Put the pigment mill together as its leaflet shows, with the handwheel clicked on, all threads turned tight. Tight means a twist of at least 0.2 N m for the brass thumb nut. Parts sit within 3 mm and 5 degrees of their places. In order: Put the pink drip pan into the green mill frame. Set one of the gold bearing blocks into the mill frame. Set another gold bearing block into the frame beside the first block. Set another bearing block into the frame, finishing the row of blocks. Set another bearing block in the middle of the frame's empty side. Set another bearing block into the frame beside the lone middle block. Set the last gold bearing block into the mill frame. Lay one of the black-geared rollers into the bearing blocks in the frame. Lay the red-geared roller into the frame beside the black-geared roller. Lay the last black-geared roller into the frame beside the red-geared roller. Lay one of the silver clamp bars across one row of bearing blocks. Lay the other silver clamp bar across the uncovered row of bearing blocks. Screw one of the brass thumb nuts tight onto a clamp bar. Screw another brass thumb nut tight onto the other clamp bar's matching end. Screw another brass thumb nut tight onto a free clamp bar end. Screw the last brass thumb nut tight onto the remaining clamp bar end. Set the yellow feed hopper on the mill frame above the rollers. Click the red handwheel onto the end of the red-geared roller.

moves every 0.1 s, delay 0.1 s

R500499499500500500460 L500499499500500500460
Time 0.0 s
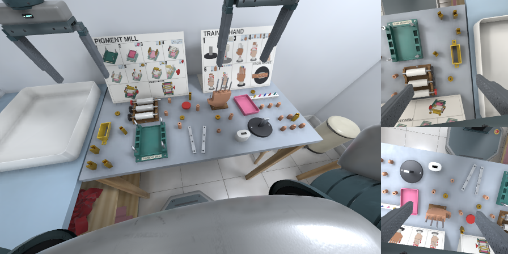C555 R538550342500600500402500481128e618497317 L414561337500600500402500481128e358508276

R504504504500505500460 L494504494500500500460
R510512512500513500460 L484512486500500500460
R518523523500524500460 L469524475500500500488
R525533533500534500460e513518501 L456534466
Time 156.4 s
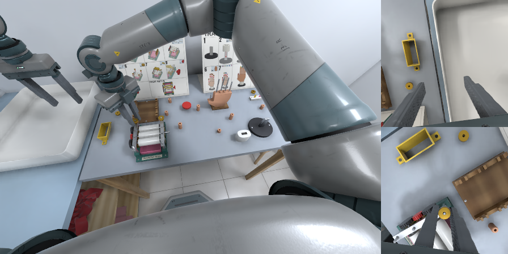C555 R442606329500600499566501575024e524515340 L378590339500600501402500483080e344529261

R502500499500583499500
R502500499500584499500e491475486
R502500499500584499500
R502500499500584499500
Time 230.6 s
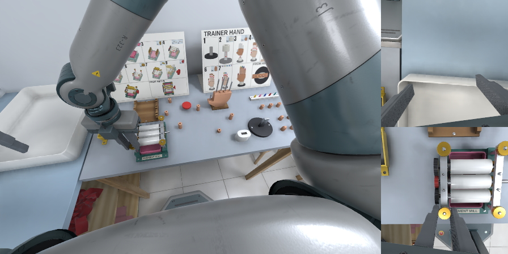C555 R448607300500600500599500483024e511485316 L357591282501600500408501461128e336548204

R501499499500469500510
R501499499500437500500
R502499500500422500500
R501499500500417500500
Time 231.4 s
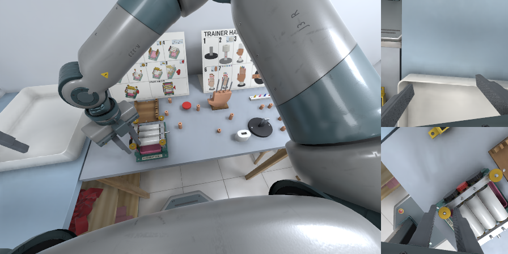C555 R448607300500600499539501592034e517501331 L357591282501600500408501461128e336548203

R501500499501416500500
R501499499501416500500
R501499499500416500500e503528514
R501499500500418500500
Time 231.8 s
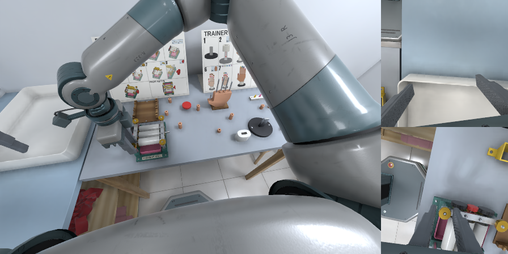C555 R448607299500600500452500588034e518510336 L357591282501600500408501461128e336548204

R501499500500419500500
R501499499500420500500e501523509
R501499499500420500500
R501500499500420500500
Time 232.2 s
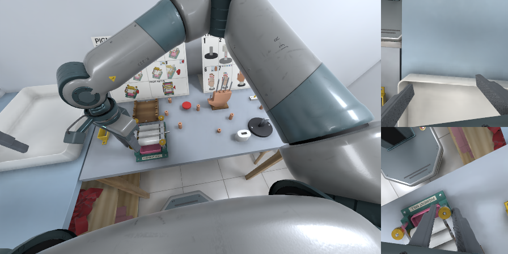C555 R448607300500600500402500521034e519517339 L357591282501600500408501461128e336548203

R501500499500420500500
R501500499500420500500e500519506
R501499499500420500500
R501499500501420500500
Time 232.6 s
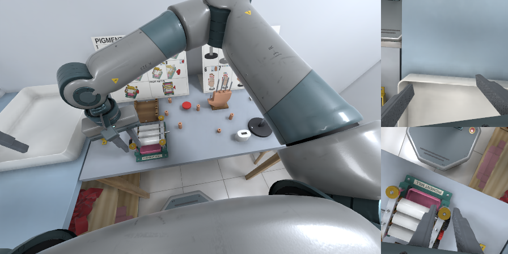C555 R448607300500600500427500432034e520523341 L357591282501600500408501461128e336548203

R501499499500420500500
R501499500500420500500e499516503
R501499500500422500500
R501499500501440500500
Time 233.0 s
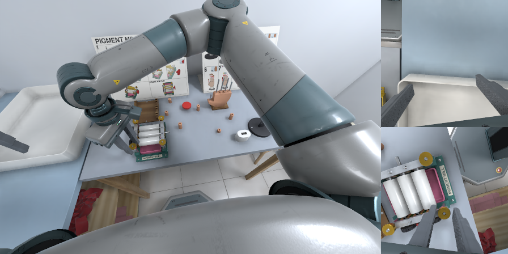C555 R448607300500600500493500400034e520528343 L357591282501600500408501461128e336548203

R501499499501463500500
hold
R501500499500494500500
hold
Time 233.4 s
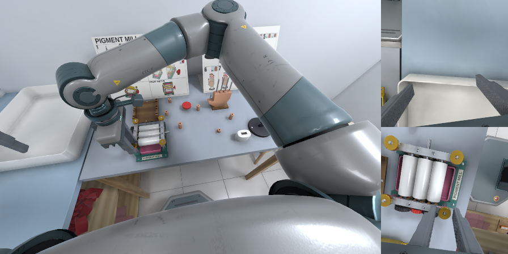C555 R448607300500600500525500403034e520530343 L357591282501600500408501461128e336548203

hold
hold
R501499499500524501467
R501499499500547501500
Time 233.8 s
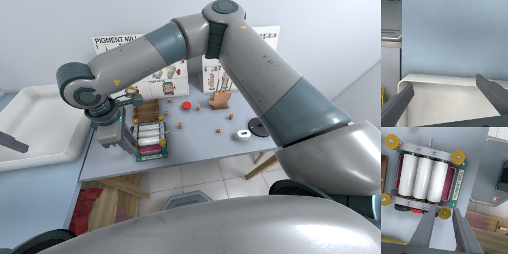C555 R448607300500600500521500402032e520530343 L357591282501600500408501461128e336548203

R502498499500567501500e500487497
R502499499500576500500
R502499499500579500500
R502499499500580500500e498482495
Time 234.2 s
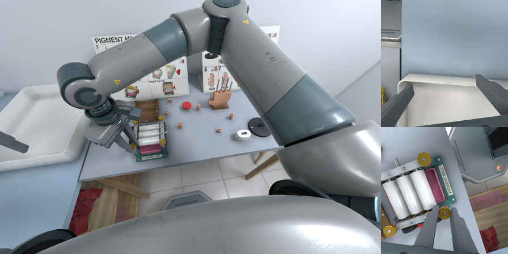C555 R448607300500600500441500419024e520526342 L357591282501600500408501461128e336548203

R502499499500580500500
R502499499500580500500
R502499499500581500500e497481493
R502499499500581500500
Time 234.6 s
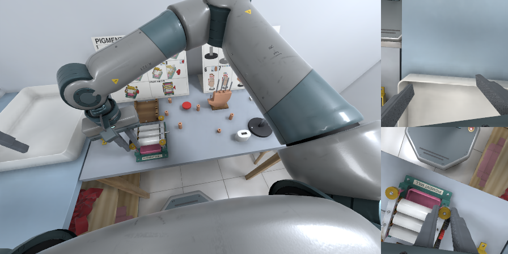C555 R448607300500600501402500481024e520520340 L357591282501600500408501461128e336548203

R502499499500581500500
R501499499500580500500e496479491
R501499499500581500500
R502499499500582500500
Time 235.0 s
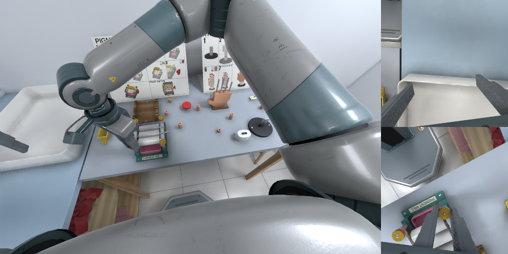C555 R448607300501600500421500562024e519514338 L357591282501600500408501461128e336548204

R501499499500583500500
R501499499500584500500e495474486
R501499499500584500500
R501499499500584500500
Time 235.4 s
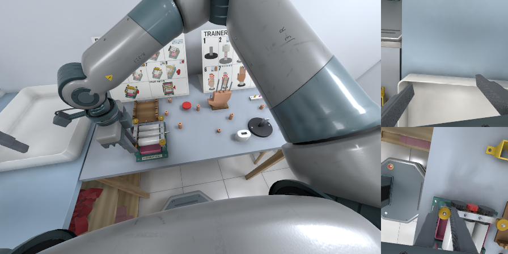C555 R448607300501600500499500600024e517506334 L357591282501600500408501461128e336548204

R501499499500584500500
R502499499500584500500
R502499499501584500500e489467474
R502499499500584500500
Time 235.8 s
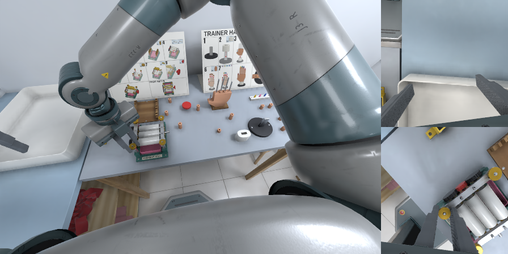C555 R448607300500600499577501564024e516497328 L357591282501600500408501461128e336548204

R501499499500584499500
R501499499500584499500
R501499499500562499500
R502499499501515500500
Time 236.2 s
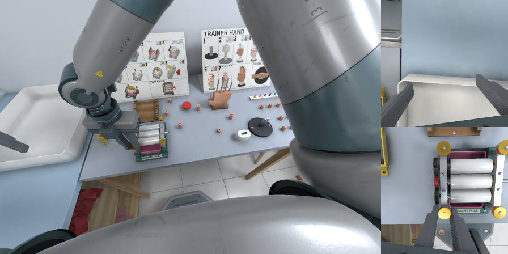C555 R448607300500600499599500483024e512487319 L357591282501600500408501461128e336548204

R502499499501468500510
R502499499501437500500
R501499500500422500500
R501499500500418500500e509534529
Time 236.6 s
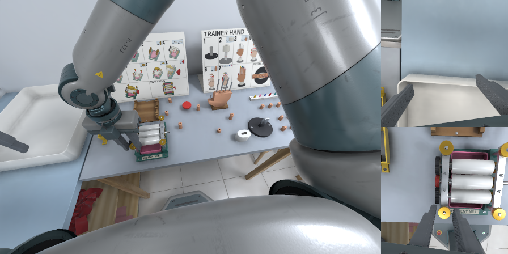C555 R448607299500600499596500527034e514492324 L357591282501600500408501461128e336548204

R500499500500417500500
R501499500500417500500
R501499500500416500500
R501499500500416500500
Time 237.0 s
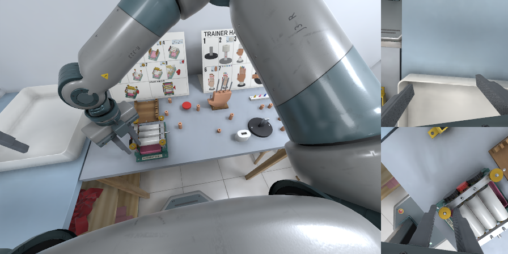C555 R448607300501600499539500592034e517502332 L357591282501600500408501461128e336548204

R501499500500416501500e505529516
R501499499500416501500
R501499499500417500500
R501499499500418500500
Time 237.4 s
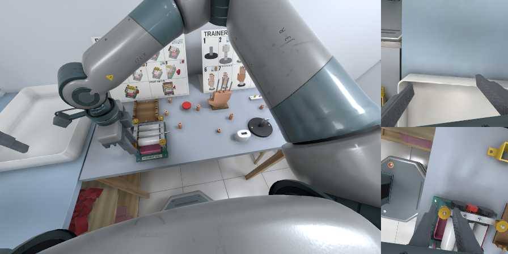C555 R448607300501600500452500588034e519511337 L357591282501600500408501461128e336548203

R501500500500419500500e501523509
R501500500500420500500
R501500499500420500500
R501499499500420500500
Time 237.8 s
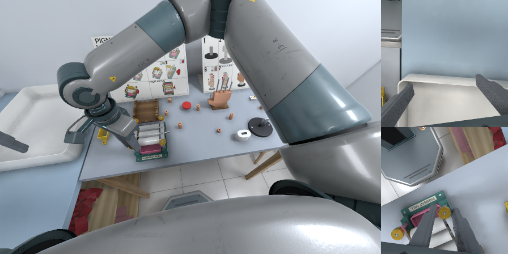C555 R448607300501600500402500521034e519518340 L357591282501600500408501461128e336548204

R501499499500420501500e502520507
R501499499500420500500
R501499499501420501500
R501499499501420500500
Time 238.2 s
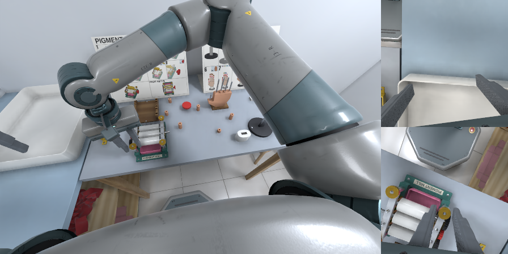C555 R448607300500600500420500440034e520524342 L357591282501600500408501461128e336548203

R501500499500420500500
R501499500500420500500e499516503
R501500499500422500500
R501499499501440500500e499517503
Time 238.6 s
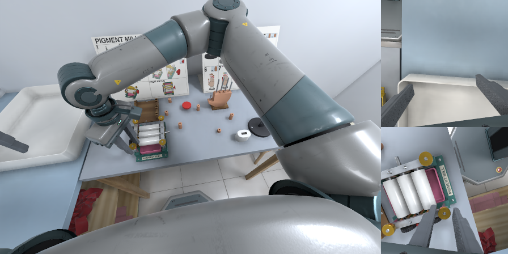C555 R448607300500600500493500400034e520529343 L357591282501600500408501461128e336548203

R501499499501463500500
hold
R501499500500494500500
hold
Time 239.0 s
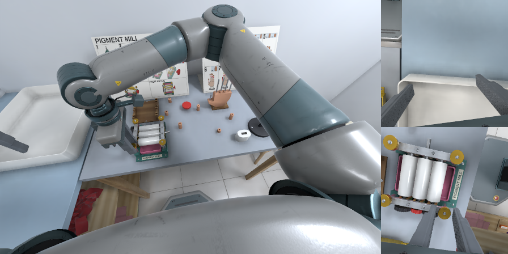C555 R448607300500600500525500403034e520532344 L357591282501600500408501461128e336548203

hold
hold
R501499499500524500467
R501499499500547500500
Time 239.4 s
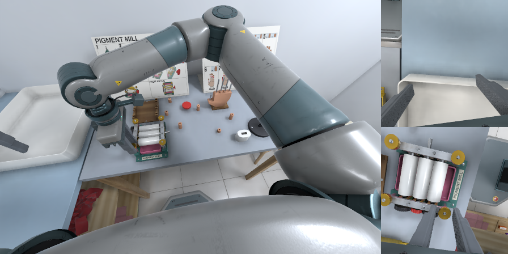C555 R448607300500600500521500402024e520532344 L357591282501600500408501461128e336548203

R501499499501567500500
R501499499501576500500
R501499499500579500500
R501499499500580500500e498485496
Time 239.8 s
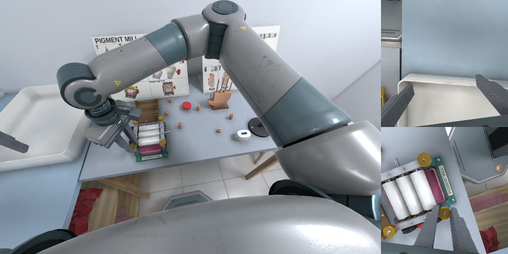C555 R448607300500600500449500414024e520529343 L357591282501600500408501461128e336548203

R501499499500580500500
R501499499500580500500
R502499499500580500500
R502499499500580500500e498484495
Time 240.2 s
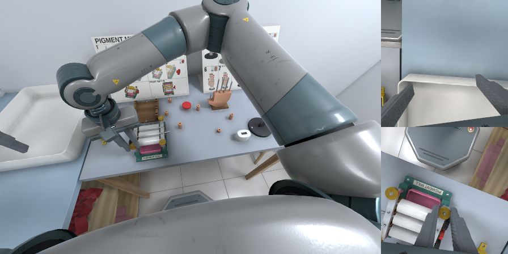C555 R448607300500600500402500481024e520525342 L357591282501600500408501461128e336548203

R502499499500580500500
R502499499500580500500
R502499499500581500500e497480492
R501499499500581500500
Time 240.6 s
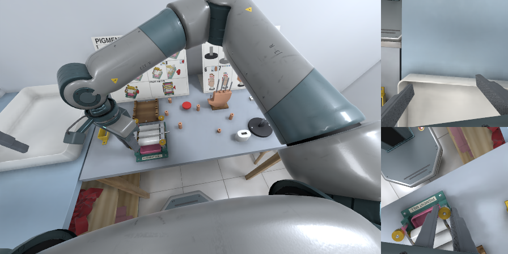C555 R448607300500600500421500562024e519519340 L357591282501600500408501461128e336548203

R501499499500581500500
R501499499500580500500
R501499499500580500500e496476489
R501499499500581500500
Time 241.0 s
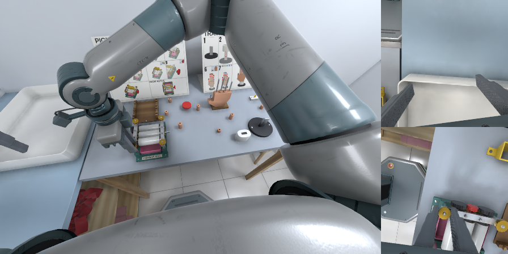C555 R448607300500600500495500600024e519512337 L357590282501600500408501461128e336548204

R501499499500583500500
R502500499500584500500
R502500499500585500500
R502500499500584500500e492470480
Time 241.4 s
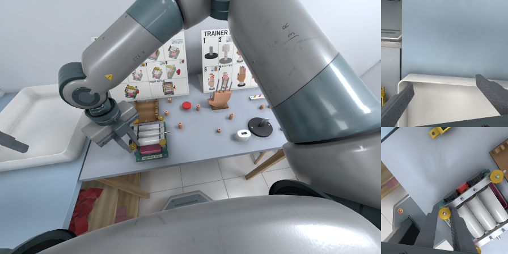C555 R448607300500600499574500567024e518504333 L357591282501600500408501461128e336548204

R501500499500584500500
R501500499500584500500
R501500499500570500500
R501500499500526500500
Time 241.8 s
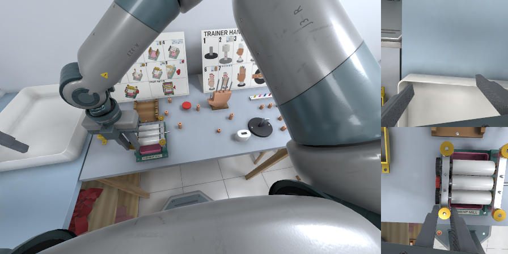C555 R448607300499600499598500480024e515494326 L357591282501600500408501461128e336548204

R502499499500479500510
R502499499500443500500
R501499500500426500500
R501499500501420500500
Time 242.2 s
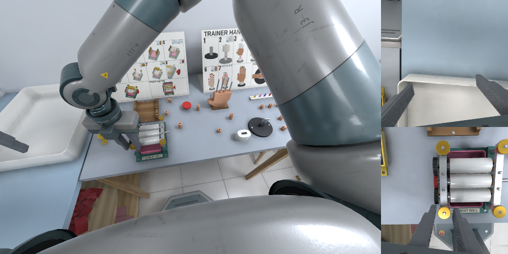C555 R448607299500600499598500522034e517498329 L357591282501600500408501461128e336548204

R500499500501419500500
R501499499501419500500e503529516
R501499499500419500500
R501499499500418500500
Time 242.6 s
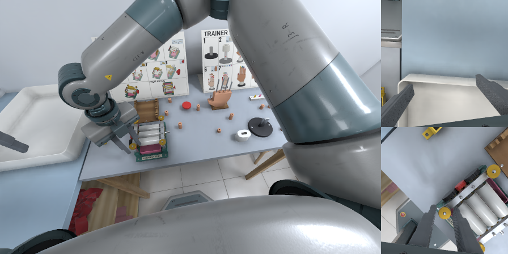C555 R448607299501600500547500588034e518508335 L357591282501600500408501461128e336548204

R501500500500418500500e502526512
R501500500500418500500
R501499499500418500500
R501499499500418500500
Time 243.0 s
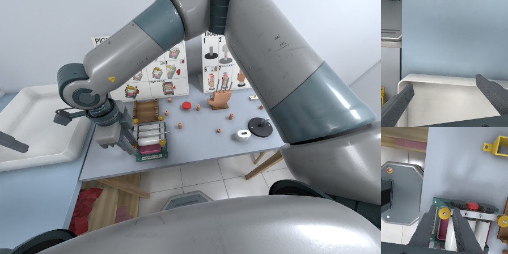C555 R448607300501600500462500592034e519515339 L357591282501600500408501461128e336548203

R501499499500418500500e501521507
R501500500500418500500
R501499500500418500500
R501500499500418500500
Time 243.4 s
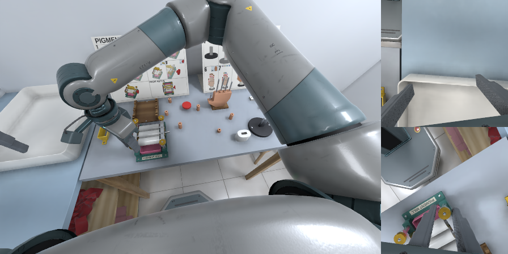C555 R448607300500600500404500530034e520522341 L357590282501600500408501461128e336548204

R501499499500419500500e500517505
R501500499500420500500
R501499500500421500500
R501499499500421500500
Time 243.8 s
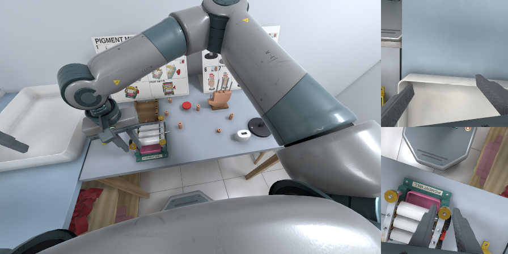C555 R448607300500600500415500447034e520527343 L357591282501600500408501461128e336548203

R502499499501422500500
R501499499501422500500
R501499499501425500500e498511501
R501499500500443500500
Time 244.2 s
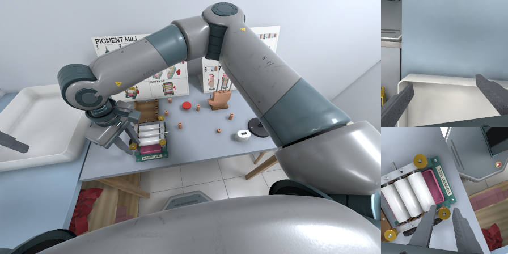C555 R448607300500600500483500402034e520532343 L357591282501600500408501461128e336548203

R501499499500465500500
hold
hold
hold
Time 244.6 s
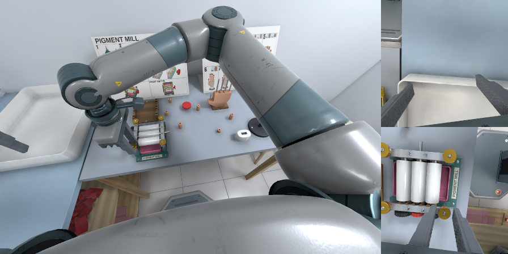C555 R448607300500600500513500401034e520533344 L357591282501600500408501461128e336548203

hold
R501500500500525500466
R501499500500549500500
R502499499500569500500e500488498
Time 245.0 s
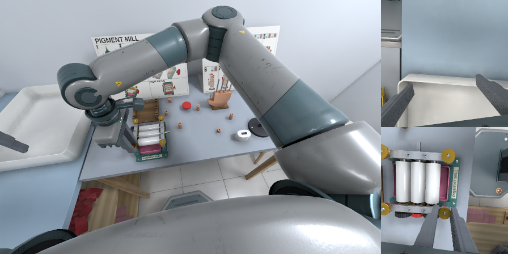C555 R448607300500600500494500400024e520532343 L357591282501600500408501461128e336548203

R501499499500577500500
R501499499500580500500
R501499499500582500500
R501499499500582500500e499484496
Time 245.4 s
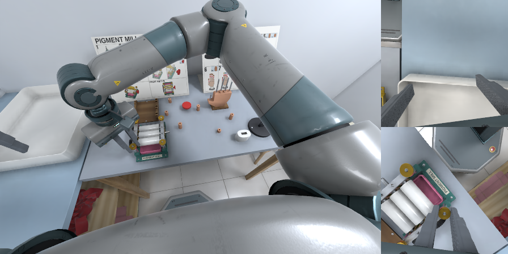C555 R448607300500600500423500437024e520528343 L357591282501600500408501461128e336548203

R501499499500582500500
R501499499500582500500
R501499499500582500500
R501499499500582500500e500481495
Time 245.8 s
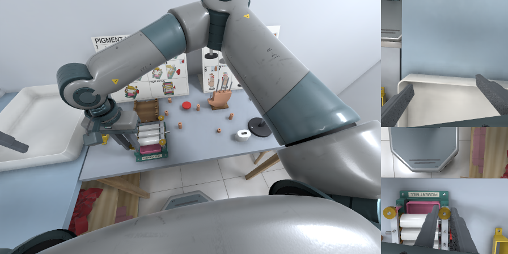C555 R448607300501600500402501518024e519523341 L357591282501600500408501461128e336548204

R501499499500582500500
R502499499500582500500
R502499499501583500500
R502499499501583500500
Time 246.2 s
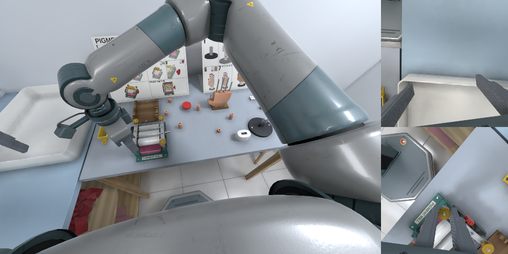C555 R448607300500600500450501587024e519517339 L357591282501600500408501461128e336548203

R502499499500582500500e496476489
R502499499500582500500
R502499499500582500500
R502499499500583500500
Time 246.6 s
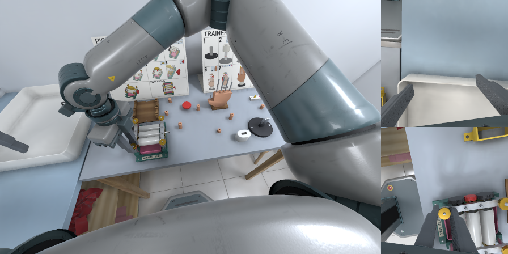C555 R448607300500600500534500594024e518509336 L357591282501600500408501461128e336548203

R502499499500583500500
R501499499500583500500e492471481
R501499500500582500500
R501498500500582499500
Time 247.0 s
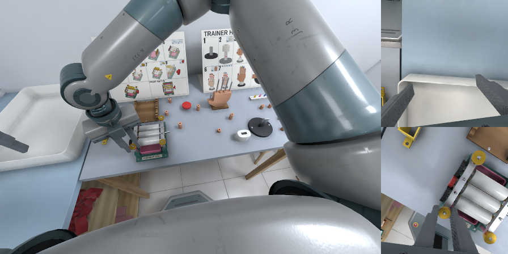C555 R448607299500600499594501534024e517500331 L357591282501600500408501461128e336548204

R501498500500579499500
R501498500501562499500
R502498500501541500500
R502498500501525500500
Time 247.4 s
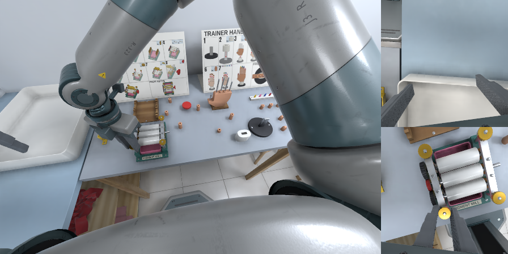C555 R448607300500600500593500464025e514492324 L357591282501600500408501461128e336548204

R502498500500516500500
R502498499500513500500
R502499499500511500500
R501499499500510500500
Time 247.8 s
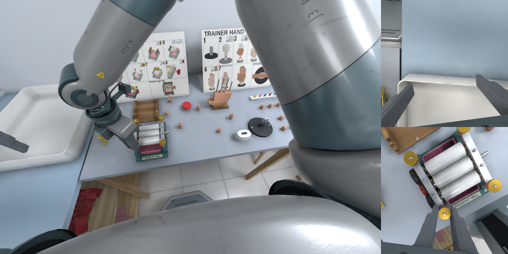C555 R448607300500600500586500449024e514490322 L357591282501600500408501461128e336548204

R501499499500508500500
R501499499500506500500
hold
hold
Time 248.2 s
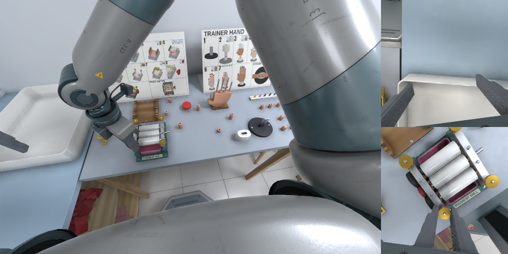C555 R448607300500600500583500444024e513490322 L357591282501600500408501461128e336548204

hold
hold
R502498499500509500500
R502498499500516500500
R502498499500518500500
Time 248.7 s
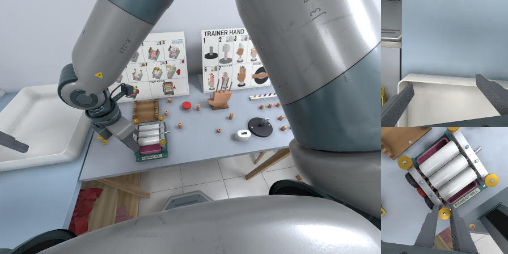C555 R448607300500600500579500439024e513489321 L357591282501600500408501461128e336548204

R501498499500515500500
hold
R502498499500505500500
hold
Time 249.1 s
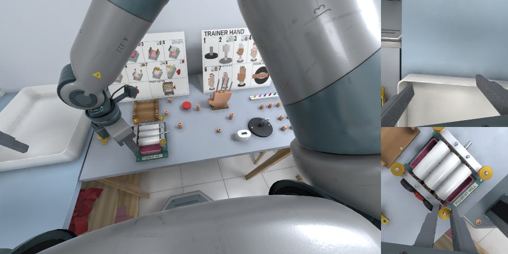C555 R448607300500600500571500430024e512487319 L357591282501600500408501461128e336548204

hold
hold
R502498500500501500511
hold
